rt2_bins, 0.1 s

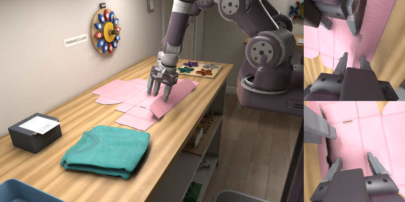R 515 -21 20, 4 47 -88, 100 -8 1, 78. L 457 61 50, 24 -2 -97, -97 8 -24, 41. Base. Camera 46 940 492, 41 -80 -43, -89 -45 -3

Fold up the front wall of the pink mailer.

0 128 128 128 128 128 128 38 126 128 138 128 129 128 145 128 128 128
